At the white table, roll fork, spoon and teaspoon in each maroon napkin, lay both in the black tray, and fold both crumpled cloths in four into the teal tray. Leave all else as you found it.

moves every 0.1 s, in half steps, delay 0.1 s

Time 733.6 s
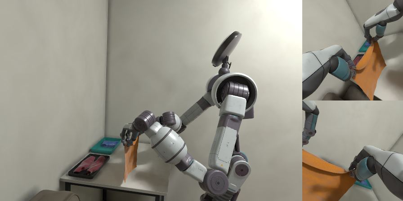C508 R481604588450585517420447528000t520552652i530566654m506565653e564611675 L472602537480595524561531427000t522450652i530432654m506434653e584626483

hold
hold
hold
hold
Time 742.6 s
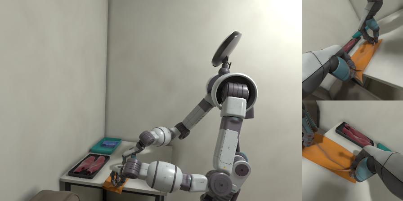C508 R472667587504600499404504526004t521546653i530571654m506571654e572619669 L459666536480595524561531427006t521455653i530429654m506429654e594634494

R506500498t500496501i500503501m500505501 L505502496t500505501
R507500499t500495500i500505500m500508500 L505502496t500504500i500496500m500496500
R506498498t500499500i500501500m500505501 L505502496
R504500499t500495500i500505500m500507500 L503502495t500504500i500496500m500496500
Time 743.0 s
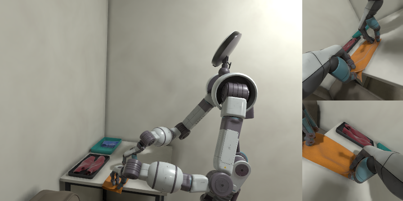C508 R473667587504600499404504526017t521540654i530576655m506579655e572619669 L460667535480595524561531427017t521461653i530424654m506423654e595634494

R506500498t500499500i500501500m500501500 L503502495t500502500i500498500m500498500
R506500498t500496500i500504500m500503500 L502500496t500504500i500496500m500496500
R506498498t500498500i500501500m500499500 L503502497
R506498498t500495500i500505500m500503500 L503502497t501506500i500494500m500495500
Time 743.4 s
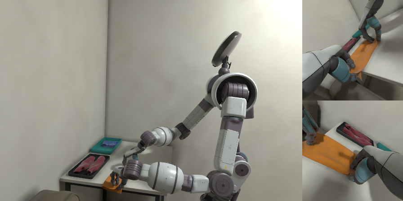C508 R474667586504600499404504526023t521537654i530579655m506581655e573620669 L460667535480595524561531427024t521464653i530420654m506420654e595634493

R507500499t500498500i500502500m500501500 L505502496t501502500i500498500m500498500
R507500499t500495500i500505500m500504500 L503502495t500505500i500496500m500496500
R506498498t500499500i500501500m500501500 L505502493t500502500i500498500m500498500
R509498498t500496500i500504500m500503500 L506502492t500505500i500495500m500495500
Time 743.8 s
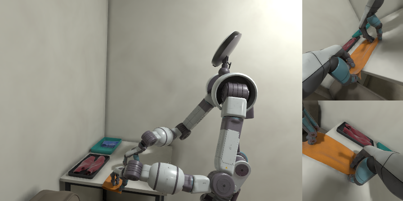C508 R476667586504600499404504526030t521533654i530583655m506584655e574620669 L461667534480595524561531427033t521468653i530416654m506416654e596634493

R509500498t500494500i500506500m500506500 L506502492t500505500i500495500m500495500
Rt500493500i500507500
hold
Ri500502500
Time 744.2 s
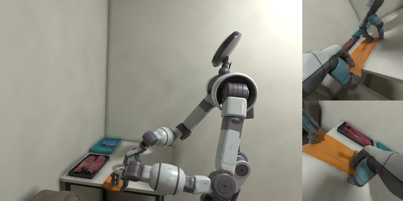C508 R477667586504600499404504526042t521527654i530590655m506590655e574621669 L462668533480595524561531427042t521473653i530411654m506411654e597634492

R500500500
hold
hold
hold
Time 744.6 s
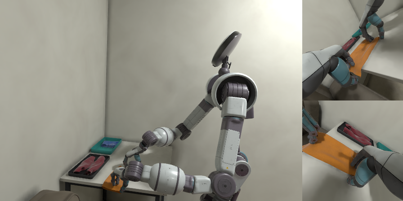C508 R477667586504600499404504526044t521526654i530590655m506590655e574621669 L462668533480595524561531427042t521473653i530411654m506411654e597634492

R500496500 L497498497503504503500t500502500i500498500m500498500
R500494500500500503500 L495494494507508505500i500499500m500499500
R500490500 L494490490512510508500t500504500i500496500m500496500
R502488499501500502500 L492492488515512508500t500501500i500499500m500499500
R502486499501500502500 L491492489513514510500t500504500i500496500m500496500
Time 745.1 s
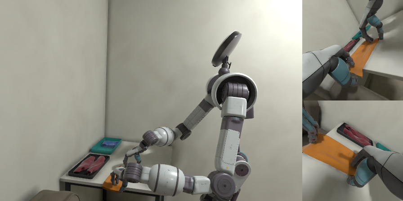C508 R477665586502600499404502526044t521526654i530590655m506590655e574620670 L461666531477592532554539425048t521476653i530408654m506408654e596633491

R503486500501500504500 L488494492513514510500t500501500i500499500m500499500
R504486502501500504500e498494510 L489496493515514508500t501505500i500495500m500495500
R504484502501500504500 L489500496515514508500t501501500i500499500m500499500
R506480500502500509500 L487502498515516508500t500505500i500496500m500496500
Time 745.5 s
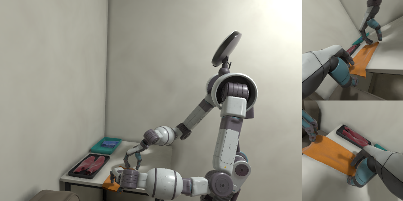C508 R478662586500600500404500526044t521526654i530590655m506590655e574620671 L459665530475587542545549425054t521479653i530405654m506405655e591632491

R513482500503502510500 L487506498516518507500t500501500i500499500m500499500
R518480500503502510500 L485508497518518506500t500505500i500496500m500496500
R518476500503502510500 L483508499518518506500t500501500i500499500m500499500
R518480500503500510500 L483512499518518506500t500504500i500496500m500496500
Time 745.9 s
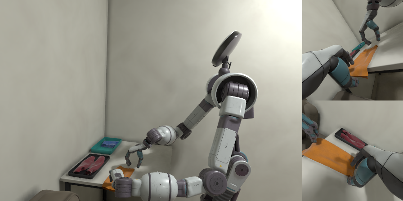C508 R480658586492600502404492527044t521526654i530590655m506590655e576620673 L456666530477580555532560427060t521482653i530402654m506402655e582630493

R518484500503500510500 L485514497518518506500t500501500i500499500m500499500
R516488500502502509500 L485516497518518506500t500504500i500496500m500496500
R514492501502502506500 L486516499518518506500t500501500i500499500m500499500
R511492501502500506500 L487518503517518504500t500504500i500496500m500496500
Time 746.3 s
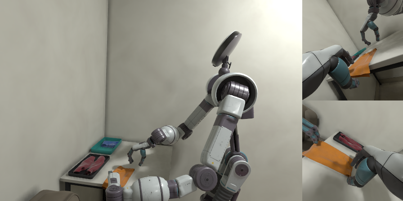C508 R483654586485599504405485528044t521526654i530590655m506590655e579621674 L453668531481571568520571432065t521485653i530399654m505399655e568625495

R511492501502500506500 L487518506514516504500t500501500i500499500m500499500
R511494501501500504500 L489520512513516502500t500504500i500496500m500496500
R510496499501500504500 L492520515511516501500t500501500i500499500m500499500
R507498499 L496520514508514501500t500504500i500496500m500496500
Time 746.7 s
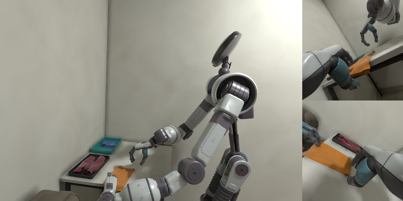C508 R486653586481598505406481528044t521526654i530590655m506590655e580622675 L450672533488561578509579440072t521488653i530396654m505396655e552617498

R506498500500500503500 L498514510506510500500t500507500i500494500m500494500
R504500499 L500508506t500509500i500491500m500491500
Re495496504
hold
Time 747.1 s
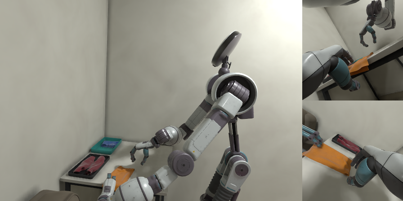C508 R486653586480598505406479528044t521526654i530590655m506590655e581622675 L450674535491559581506581442086t521495653i530389655m505389655e545612500

L499500498500500500500
hold
hold
R506500500503500503500 L499502508
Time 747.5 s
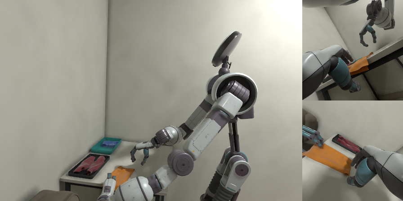C508 R486653586480598505406479528044t521526654i530590655m506590655e580622676 L450674535491559581506581442090t521497653i530387654m505387655e545611500

R513500500502500506500 L501506517
R520502499503502510500 L501508526
R523502499503502510500 L501508528
R526504499505502512500 L500504534
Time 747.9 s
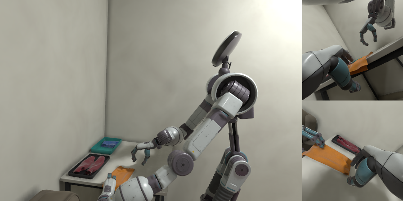C508 R489653586475597507407474528044t521526654i530590655m506590655e583623676 L450676539492559580506581442090t521497653i530387654m505387655e545613502

R524502501505502512500 L504502539
R526504499503502513500 L507502539
R526504499502502512500 L506500535
R526506499503502510500 L502498524
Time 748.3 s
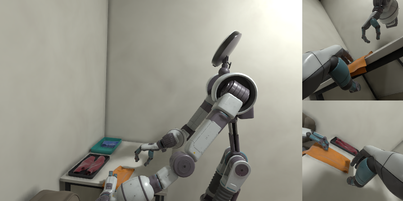C508 R495653586466594510411465528044t521526654i530590655m506590655e587625677 L451676547492559580506581441090t521497653i530387654m505387655e549617505

R523506499505500512500e512504505 L502498514
R523508499503500510500e511502507 L501498504e505506509
R521508497503502510500 L500492503
R517506499502502509500 L498490501
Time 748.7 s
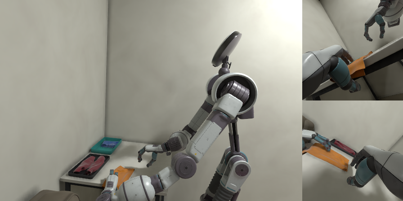C508 R498654586460591513414458528044t521526654i530590655m506590655e590626678 L451676549492559580506581442090t521497653i530387654m505387655e551618507

R513506500502500506500 L502492499
R507502502 L502496499
R501500502
hold
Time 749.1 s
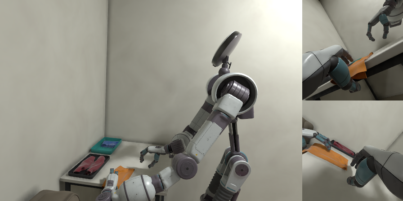C508 R501655586457589514415454528044t521526654i530590655m506590655e592626678 L451674549492559580506581442090t521497653i530387654m505387655e552619506

hold
hold
L499498496
L499494493i500501500m500501500
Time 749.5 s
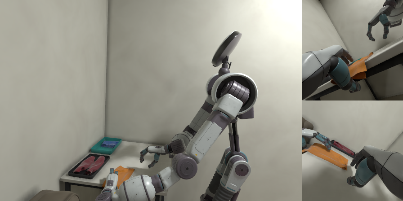C508 R501655586457589514415455528044t521526654i530590655m506590655e592626678 L451674549492559581506581442090t521497653i530387654m505387655e552619506

L497490487
L497488481t500498500i500502500m500502500
L496486477t501497500m500501500
L499484477t501492501i500504501m500502500
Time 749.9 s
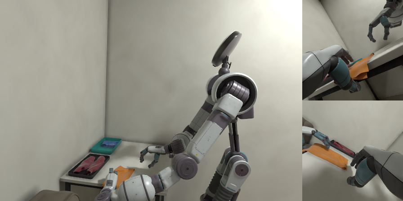C508 R500655586457589514415455528044t521526654i530590655m506590655e592626678 L451671545492559580506581442087t521496653i530389654m505388655e552618504

L499482480t500497500i500503500m500503500
L500482484t500498500m500501500
L498480488t500492500i500506500m500503500
L499482493t500499500i500501500
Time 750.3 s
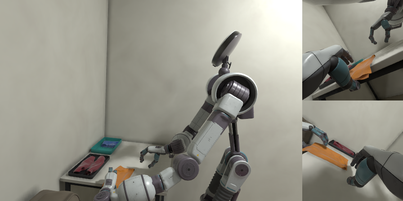C508 R500655586457589514415455528044t521526654i530590655m506590655e592626678 L450667541492559580506581441076t522489654i530394655m505391655e553619502

L499480496t500496500i500504500m500505500
L500482497t500497500i500504500m500505500
L500482500t500497500m500505500
L501482502t500497500i500505500m500505500
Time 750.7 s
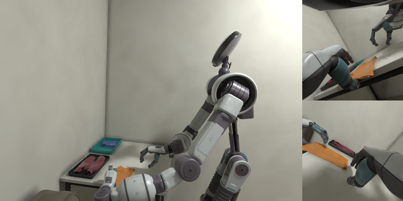C508 R500655586457589514415455528044t521526654i530590655m506590655e592626678 L450664541492559580506581441069t522486654i530398655m505396655e555619501

L501484502t500497500i500505500m500505500
L502486499t500497500i500505500m500505500
L500488500t500497500m500505500
L501490502t500496500i500502500
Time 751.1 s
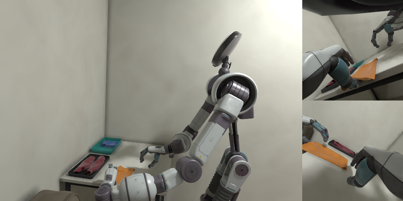C508 R501655586457589514415455528044t521526654i530590655m506590655e592626678 L451661541492559580506581442061t522483653i530403655m506402655e556620500

Lt500495499i500504499
Lt499500500i500501500
Lt500499500i500501500m500501500
Lt500501500i500498500
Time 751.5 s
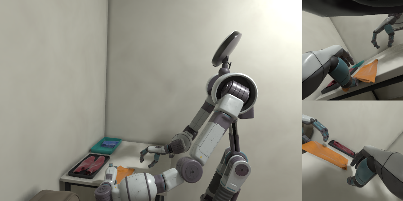C508 R500655586457589514415455528044t521526654i530590655m506590655e592626678 L451660541492559581506581442056t521480653i530404654m506404655e557621500

Li500499500
Lt500499500i500502500m500502500
L499502498t500498500i500501500m500501500
L500504497t500493500i500504500m500502500
L500504497t500498500i500502500m500503500
L500504497t500496500i500505500m500505500
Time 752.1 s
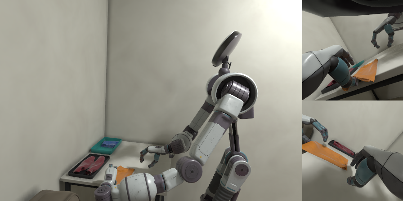C508 R500655586457589514415455528044t521526654i530590655m506590655e592626678 L451661541492559581506581442049t522476653i530407654m506406655e557620500

L500504497t500496500i500505500m500505500
L502504496t500496500i500505500m500505500
L502506496t500496500i500505500m500505500
L500506497t500496500i500505500m500505500
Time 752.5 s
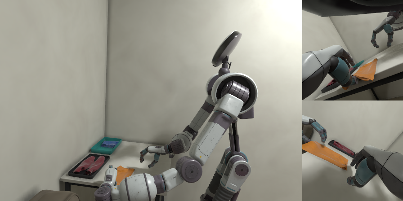C508 R500655586457589514415455528044t521526654i530590655m506590655e592626678 L451662540491559581506581442040t522473653i530413654m506413655e556620500

L500504497t500496500i500505500m500505500
L500504497t500496500i500505500m500505500
L499504496t500496500i500505500m500505500
L500504497t500495500i500505500m500505500
